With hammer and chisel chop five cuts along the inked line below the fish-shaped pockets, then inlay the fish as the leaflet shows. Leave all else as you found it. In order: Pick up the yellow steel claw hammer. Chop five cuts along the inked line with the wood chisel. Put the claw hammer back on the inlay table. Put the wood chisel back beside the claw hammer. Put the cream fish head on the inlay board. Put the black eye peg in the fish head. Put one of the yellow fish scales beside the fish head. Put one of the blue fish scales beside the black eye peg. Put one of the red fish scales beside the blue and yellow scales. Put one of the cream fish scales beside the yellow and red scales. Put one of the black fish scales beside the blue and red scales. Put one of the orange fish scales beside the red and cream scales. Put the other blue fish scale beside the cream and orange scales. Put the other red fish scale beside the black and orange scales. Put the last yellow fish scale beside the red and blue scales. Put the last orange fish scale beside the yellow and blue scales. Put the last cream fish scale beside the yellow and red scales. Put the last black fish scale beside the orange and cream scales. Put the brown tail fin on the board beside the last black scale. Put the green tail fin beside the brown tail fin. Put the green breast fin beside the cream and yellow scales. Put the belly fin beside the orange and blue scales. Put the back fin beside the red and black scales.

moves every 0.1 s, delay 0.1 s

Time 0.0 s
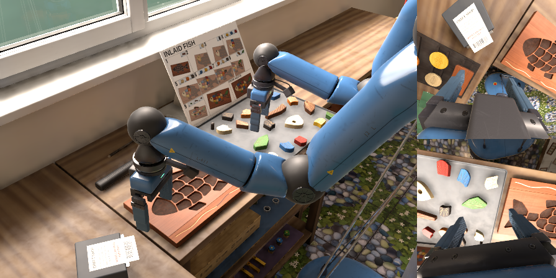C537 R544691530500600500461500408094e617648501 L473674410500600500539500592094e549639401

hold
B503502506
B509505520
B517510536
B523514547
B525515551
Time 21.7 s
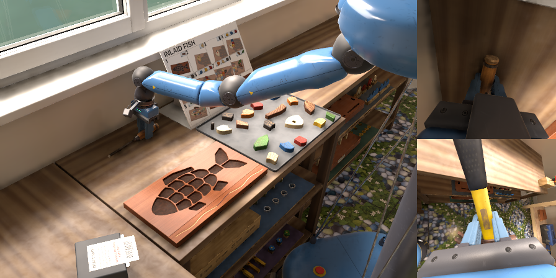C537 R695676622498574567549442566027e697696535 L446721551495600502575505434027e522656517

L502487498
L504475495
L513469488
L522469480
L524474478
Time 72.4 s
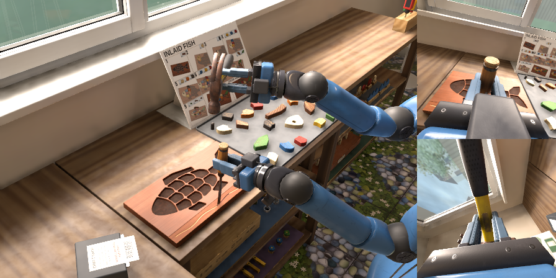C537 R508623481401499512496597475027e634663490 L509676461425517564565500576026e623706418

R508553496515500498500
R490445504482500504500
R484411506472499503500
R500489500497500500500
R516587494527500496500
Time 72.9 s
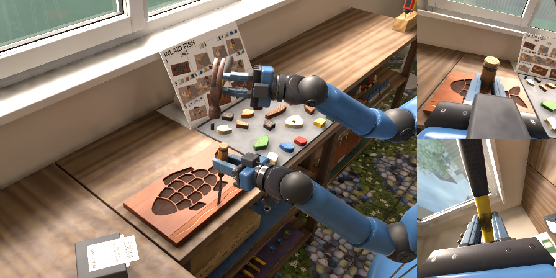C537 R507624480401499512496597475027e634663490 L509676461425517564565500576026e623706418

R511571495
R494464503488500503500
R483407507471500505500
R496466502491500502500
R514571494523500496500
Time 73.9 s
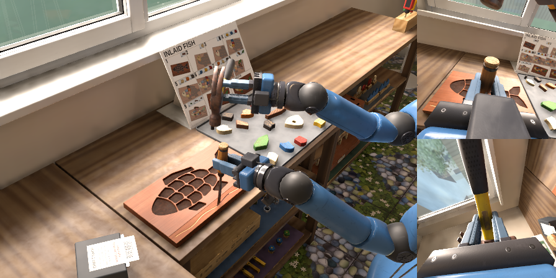C537 R508626481401499512496597477027e635665490 L509676461425517564565500576026e623706418

hold
R500500501
hold
hold
R510500500498501500500 L501490501500500500500
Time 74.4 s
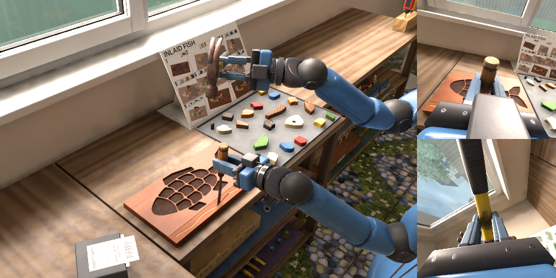C537 R506618481401499512495594468027e632659490 L509676461425517564565500576026e623706418

R519503503495502499500 L501478501499500501500
R516508515487505498500 L504477500495501503500
R510514527479508497500 L508486499492501504500
R507519534475510497500 L509490498491501504500
R508521535474512497500 L509491499490501504500
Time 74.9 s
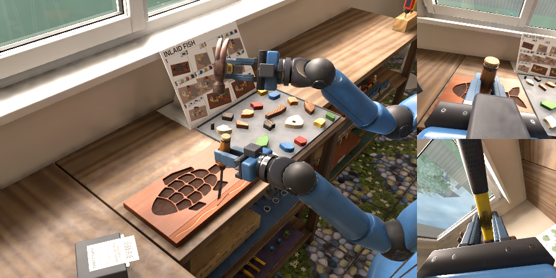C537 R512622487402506519496587450027e634664491 L510669461425519563565507575026e620704419

R509520533475513497500 L508492498490501504500
R510519531477513498500 L508493498491501503500
R512519531477514498500 L509493497491501503500
R513520532477515499500 L509493498490501504500
R513521532477516499500 L509494498490501504500
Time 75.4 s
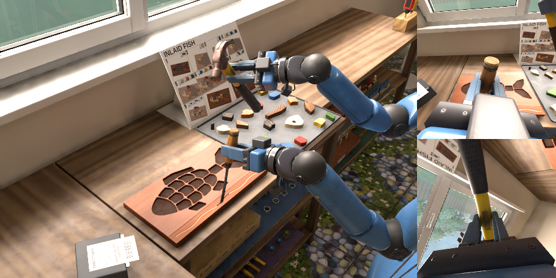C537 R517635506410526535484555418027e634666496 L515665460425526560566525571026e618704419

R514522531478517499500 L509495498490501503500
R515521530479518500500 L509496497490500503500
R516521530480518500500 L510496496491500503500
R516521529481519500500 L510497497491500502500
R516521528482520500500 L509497498490501502500
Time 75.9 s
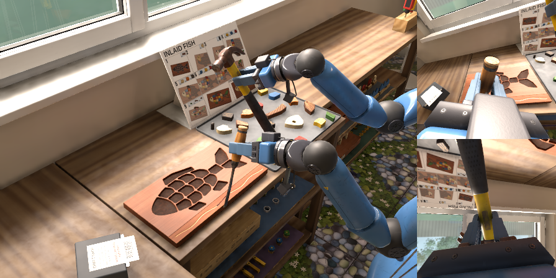C537 R524648524425546548455517413027e634666502 L519663459423532556564542564026e618703420

R517521527483520501500 L509497497490501502500
R518521527484520501500 L509498497491500502500
R518522527484521500500 L510499498491500502500
R519521528484522500500 L510499497490501502500
R520521528484523500500 L510498497490501502500
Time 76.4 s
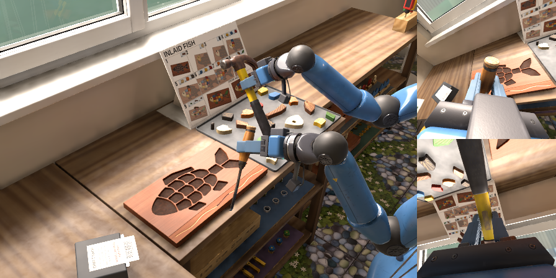C537 R533662539447565554423491437027e632665508 L524663458423539550563555555026e618703422

R520522528485523500500 L510498497490500502500
R520522527486523501500 L510498497490500502500
R521522526487523501500 L510499497490501502500
R521522525487523500500 L510498497490501502500
R521522525486523500500 L510498497490501502500
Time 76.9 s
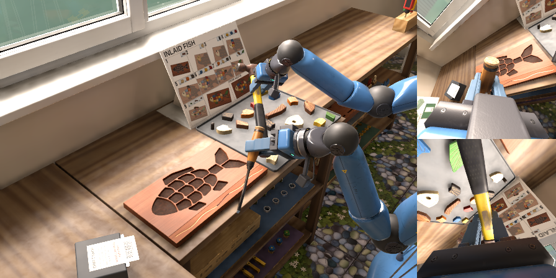C537 R543676555472582550404478482027e632663518 L529662456422545542561567542026e618703423

R522521525487523501500 L510497497490501502500
R522521525487523501500 L510498496490500501500
R523522524487524501500 L510497496491500501500
R523521523487524500500 L510496497491501502500
R523520522487524500500 L510496496491501502500
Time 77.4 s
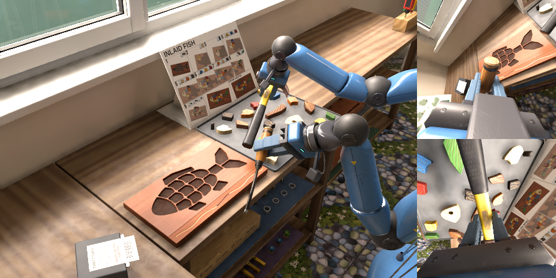C537 R555690569491594534408479533027e633661530 L534662454421551534560575528026e617702426

R522518521487524501500 L510497496491501501500
R523517519487524501500 L510496496491501501500
R522516518488523500500 L510495496492501501500
R519512515490519499500 L509496497494501501500
R515507510492515499500 L507497497495500501500
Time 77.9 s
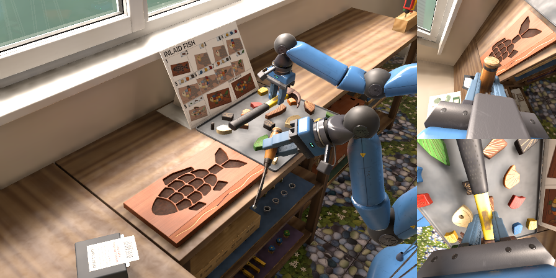C537 R567702581500600509435493575027e638661544 L540660453420554527559580513026e617702428

R509502505496508499500
hold
hold
hold
hold
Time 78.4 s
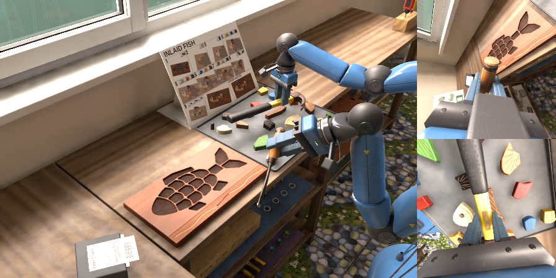C537 R571705584502600501446500584027e640661547 L541660452420555525558581510026e617702429

R501497500501500499500
B501500501
B503502502
B507504504
R499497499 B511506506
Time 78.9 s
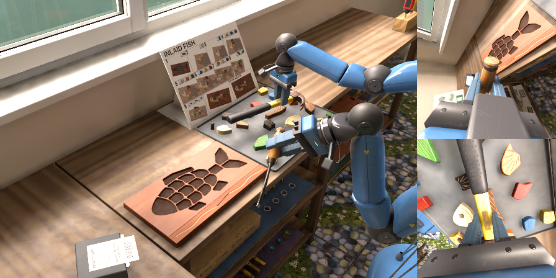C537 R570705584503600501445500584027e638661547 L541659452420555524558581510026e616702429

B514507508
B517509510
B520511512
B523513514
B526514516
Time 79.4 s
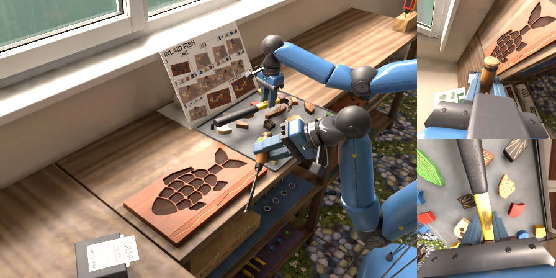C537 R556705579503600501443500582027e626660545 L531659446419555522558581512026e608702426

B528515517
B530516518
B532517518
B533518519
B533518520
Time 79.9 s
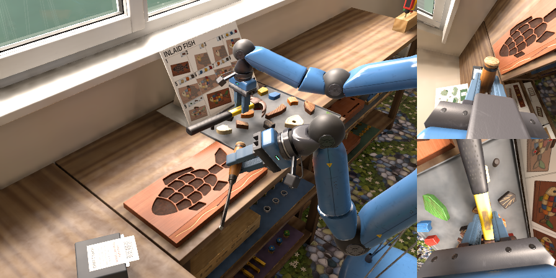C537 R530705569503600502437500578027e602660539 L514659435418555516557581516026e591702419

B534518521
B534519520
B534519520
B533518520
B532517520
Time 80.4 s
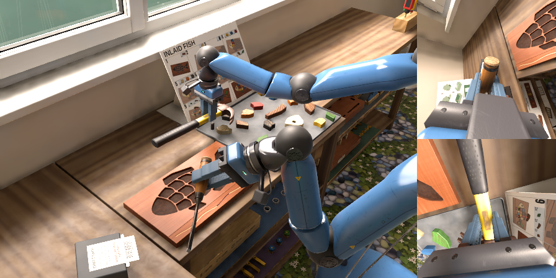C537 R500705554503600502431500573027e574660531 L494660419417555510555581520026e573702410

B531517518
B530516517
B527515516
B525513515
B522512513
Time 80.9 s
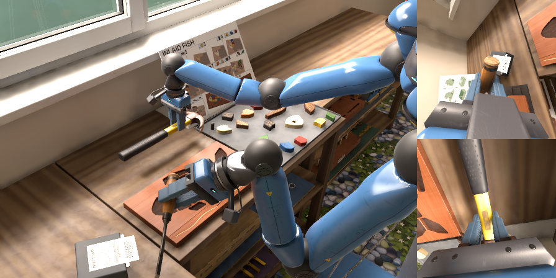C537 R474705540503600502427500568027e549660521 L478660405416555504554581524026e557702401

B519510512
B516509510
B513507508
B510505505
B506503503
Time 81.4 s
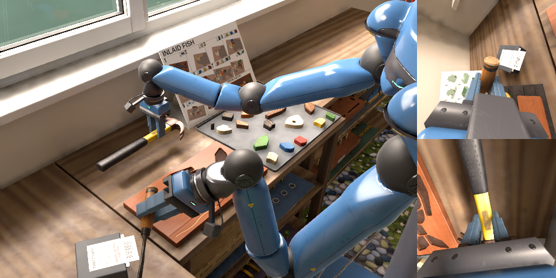C537 R459705530502600502424500565027e535660515 L469660395416555500553581526026e548702395

hold
hold
hold
L501499500499500500500
hold
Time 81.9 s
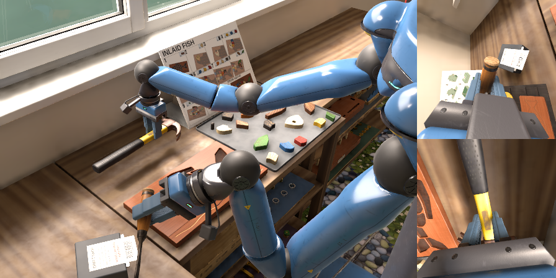C537 R457705528502600502423500564027e533660514 L468659394416555500553581526026e547702394

hold
hold
L502498499
hold
hold
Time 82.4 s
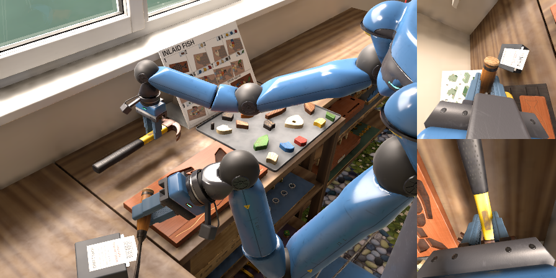C537 R457705528502600502423500564027e533660514 L468660394416555499553581526026e547701394

R501512496
R501527493
R502532494
R501527497
R501519499
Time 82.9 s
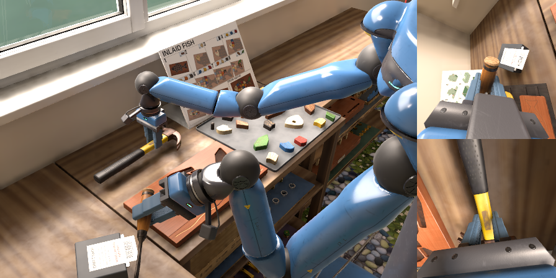C537 R457715526502600502423500564027e535663512 L468659394416555499553581526026e547701394

R501511499
R502507500
hold
hold
R502509500499500500515
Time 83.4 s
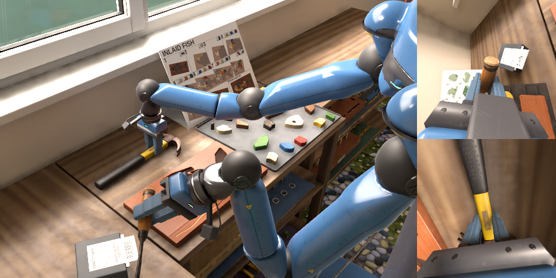C537 R457719526501600503423499564027e535664512 L468659394416555500553581526026e547701394

hold
hold
hold
R500502500
hold
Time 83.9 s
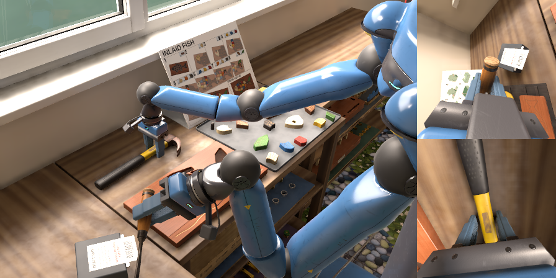C537 R457722526502600502423500564042e535665512 L468660394416555500553581526026e547702394

hold
hold
hold
hold
hold
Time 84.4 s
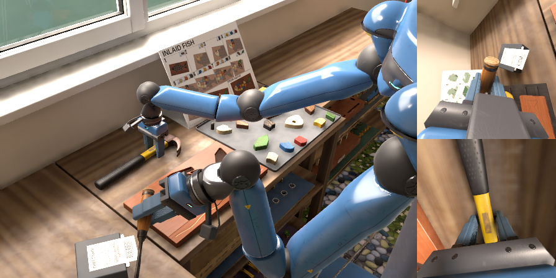C537 R457722526501600502423500564042e535665512 L468659394416555500553581526026e546701394

hold
R500500501
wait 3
R500489500
R500478500
R500473499
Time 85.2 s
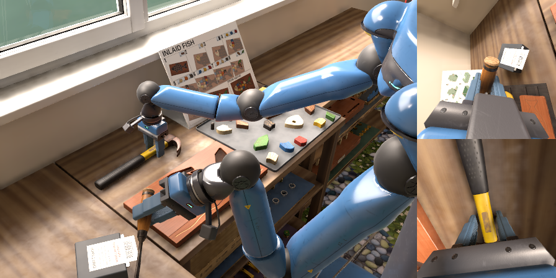C537 R457720526502600502423500564042e535665512 L468659394416555500553581526026e547701394

R500476499
R500485499
R500495500
hold
hold
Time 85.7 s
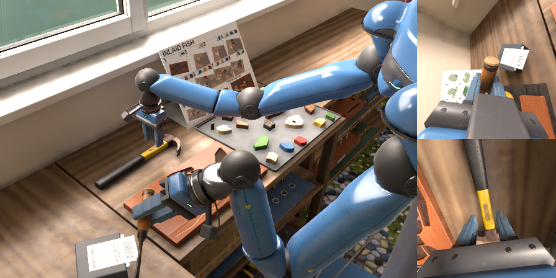C537 R457711526501600502423500564042e534663512 L468659394416555500553581526026e547701394

hold
R500495500e499495500 L501495500e500496500
R500490500e499490500 L500490500e500491500
R501489500e500489500 L500489500e500489500
R501494500 L501494500
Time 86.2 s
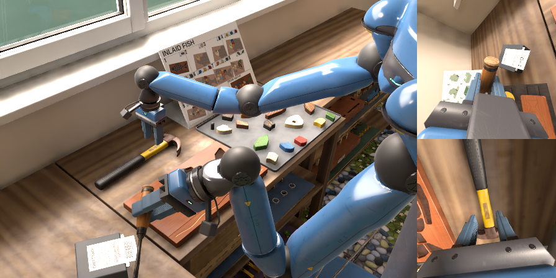C537 R457708526502600502423500564042e534661512 L468657394416555500553581526026e546699394

hold
hold
hold
hold
R497491489502498503500 L502504504499501499500
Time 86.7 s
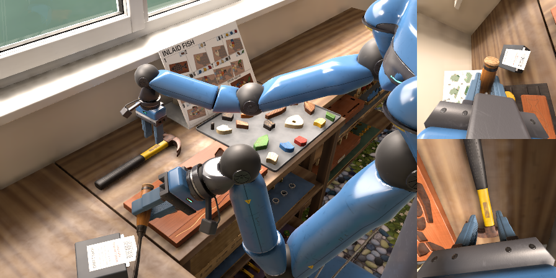C537 R457707526502600502423500564042e534660512 L468656394416555500553581526026e546698394

R493483476503496506500 L504509508498503498500
R494480462504494509500 L506513510497505497500
R497481452505492511500 L507515512497505496500
R504488446505492511500 L507515512497505496500
R511496445504492510500 L507514511497505497500
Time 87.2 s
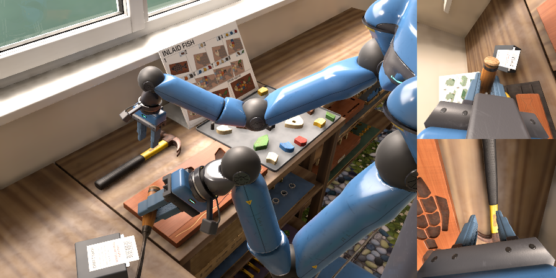C537 R455698508486599508418483555042e537667503 L470662399419559503559579519026e550700396

R519503447504492510500 L507514510497505497500
R526507449503492510500 L506512510497505497500
R534509454502493510500 L506512510497504497500
R540510461502493510500 L507512510497504497500
R546509471501494511500 L508512510497505497500
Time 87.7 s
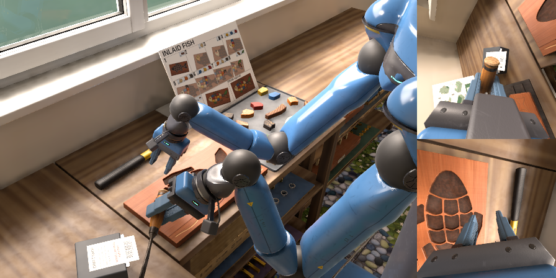C537 R469701480465593510417464542042e554686488 L473670405424564506564576509026e555703397

R550507482500495511500 L509514511497506497500
R550500502498498511500 L510516512497506497500
R546493521496501511500 L510516512497506497500
R536488538496505509500 L509514512497505497500
R524485549496508507500 L509513511497505497500
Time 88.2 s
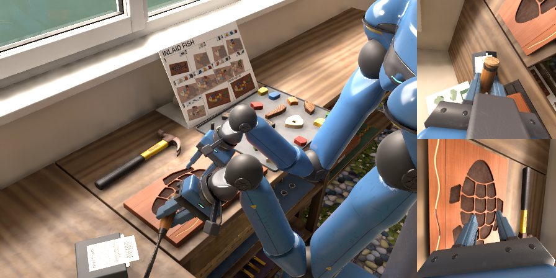C537 R495701480445583506425447540042e583704491 L478678411428569511569572497026e562705398

R515483555495509506500 L508512509497505497500
R511482557496510506500 L507511508497505497500
R511482557497510505500 L506510507498504498500
R511482555497510505500 L506509506498503498500
R510485546498509504500 L506507505498503498500
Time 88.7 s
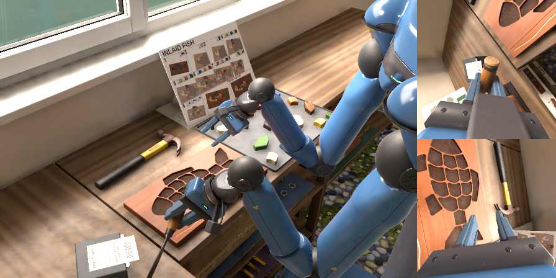C537 R503691510437577510440443556042e591708500 L482685415433573513572568488026e567707399

R508489535499507503500 L505505504
R504493519500504502500 L502503502499501500500
hold
hold
hold
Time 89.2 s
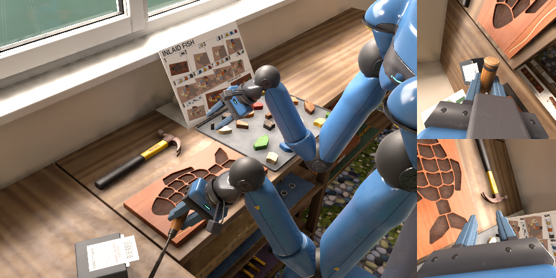C537 R506687523435574514447442562042e591707505 L484687417434574513573567485026e569707399

hold
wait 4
B500499498
B500498492
B500496484
B500493476
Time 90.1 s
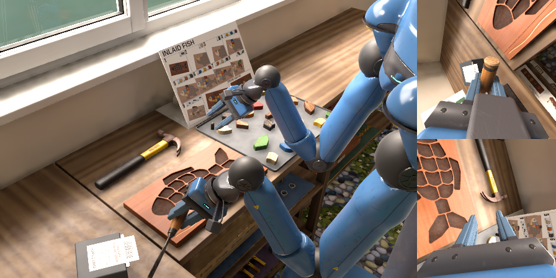C537 R507687524435575515448442562042e591707505 L483687419434574514572567484026e569707400

B500490467
B500488459
B500487452
B500485446
B499483439
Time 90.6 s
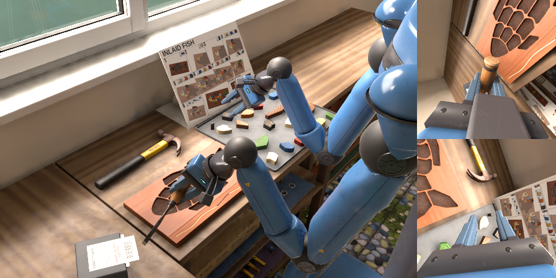C537 R520687545438575523456442569042e602707515 L483687444437574523570567474026e565707413

B499481434
L501499500500500500500 B499480429
B499479425
B499479422
B499478421
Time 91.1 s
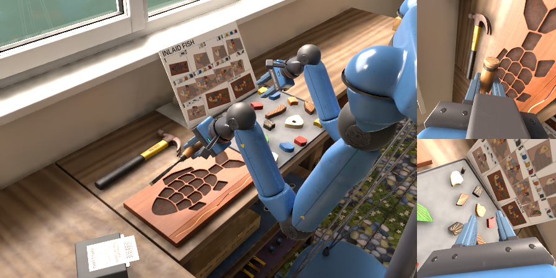C537 R553687578446575539476442578042e624707528 L491687490445574538561567457026e562707440

B499478420
B499477419
B499478420
B499478422
B499479425
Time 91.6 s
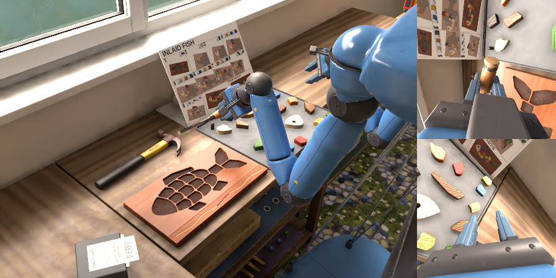C537 R602687605460575553501442581042e654707535 L516687540460574553545567441026e568707470

B499480428
B499482433
B499483437
B499484443
B500486450
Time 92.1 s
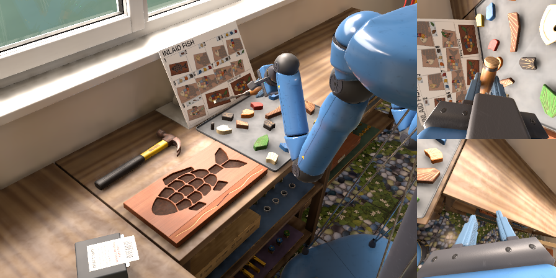C537 R650687615476575562522442578042e681707534 L549687575475574562527567431026e581707494

L500499500 B500488458
B500490465
B500492472
B500495481
B500497490
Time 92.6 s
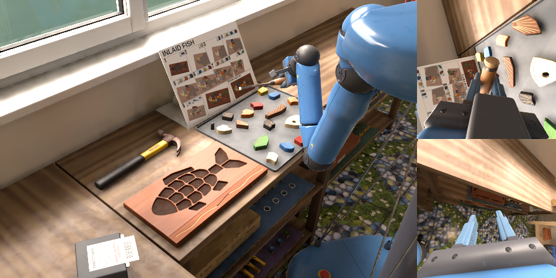C537 R678687615486575565534442574042e696707530 L572687591485574565516567427026e591707506

hold
hold
hold
hold
hold
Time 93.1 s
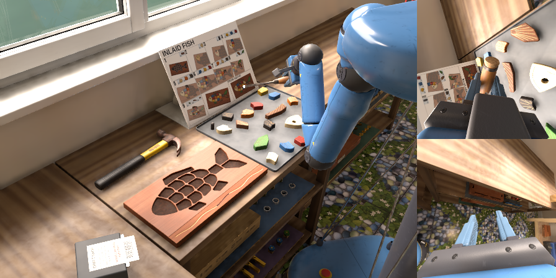C537 R681687614487575565536442573042e698707529 L575687593486574566515567427026e593707508

L503494502500496507500
L506488504500490514500
L510478503501486519500
L514469498503484522500
L518460491506482522500
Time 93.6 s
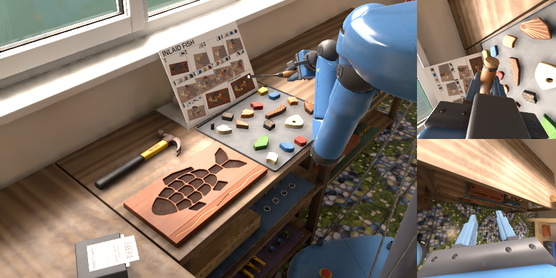C537 R681687614487575565536442573042e698707529 L578680594460568562511570430026e598706512

L519453483508480521500
L515447478510479518500
L507445478511478514500
L486453492509481508500
L464464509505485503500
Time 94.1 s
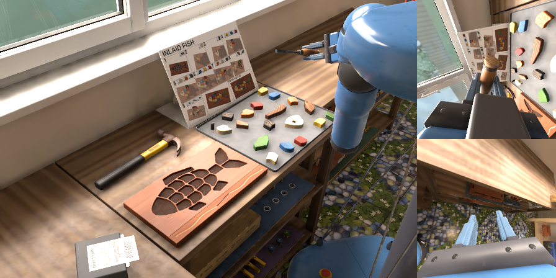C537 R681687614487574565536442573042e698707529 L585653585421539547510584447026e614701521

L448478519502491499500
L441489523500497496500
L440494520499499495500
L442496516499500496500
L441499513499502496500
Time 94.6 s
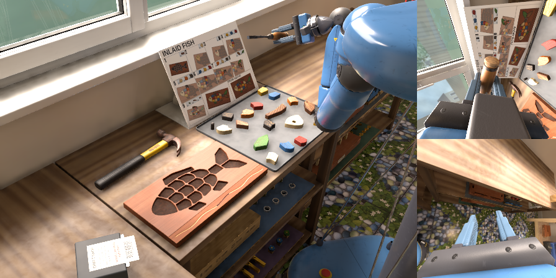C537 R681687615487574565536442573042e698707529 L556644595418543537521584449026e604692538

L437500509499502495500
L435502504499502494500
L436503499499502494500
L438504494499502494500
L441505490499502494500
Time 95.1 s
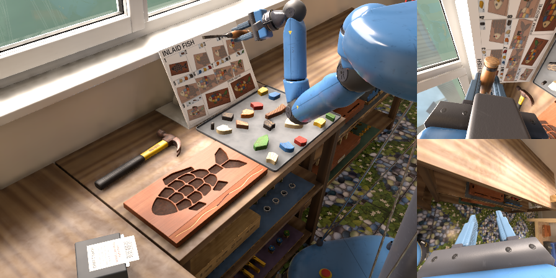C537 R681687615487574565536442573042e698707529 L521645597424552538528580447026e580687542

L442507485499502493500
L442509480498502493500
L443511475498501493500
L446514472498500492500
L449517469498500491500
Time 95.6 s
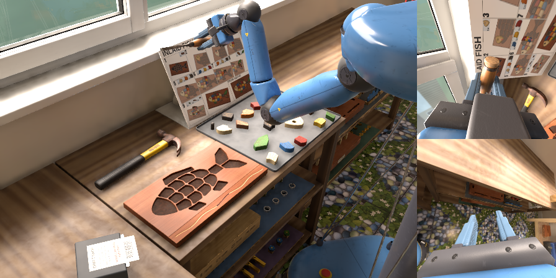C537 R681687614487574565536442573042e698707529 L489650587432563538537574444026e557683535

L452519466497500490500
L455523464496499489500
L459527463495498489500
L464533462493497488500
L470539461492497486500
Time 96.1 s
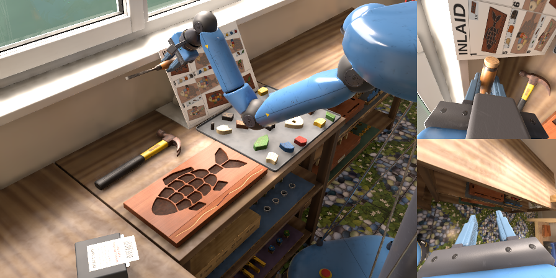C537 R681687614487574565536442573042e698707529 L464664567446578532552560440026e540679522

L477546462490496485500
L484551463487496484500
L492554465484496483500
L499552469484496483500
L504545475485497485500
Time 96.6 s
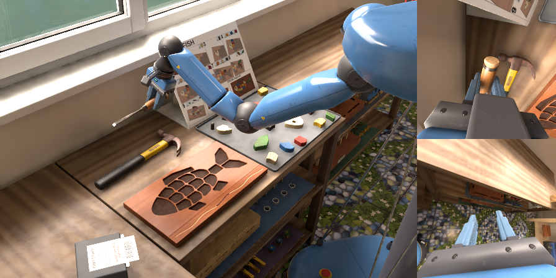C537 R681687614487574565536442573042e698707529 L455691547473596508571526434026e533677514

L506534480487498489500
L505517488492500494500
L503504496
hold
hold
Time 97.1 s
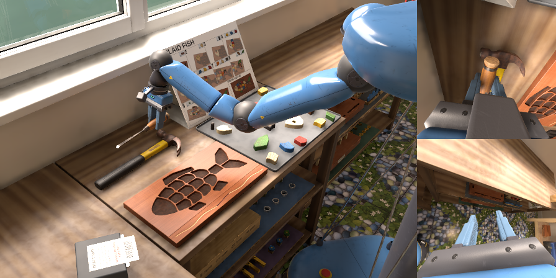C537 R681687614487575565536442573042e698707529 L457704540487599493574505433026e532676513

hold
hold
L490508509
L481516517
L477521521500499500500
L477524521
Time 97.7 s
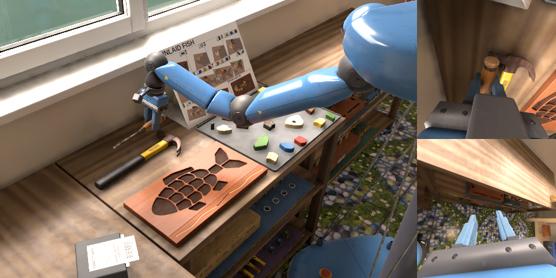C537 R681687614487574565536442573042e698707529 L452709545488599493574504433026e530672515

L484524515
L493522508
L498517503
L499511501
L499505500
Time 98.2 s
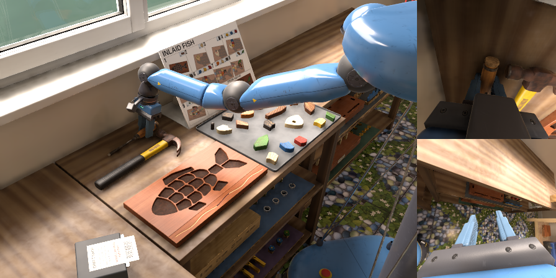C537 R681687614487575565536442573042e698707529 L446721550487599493575505434026e525662519

L500501500
hold
hold
L500500500500500500516
hold
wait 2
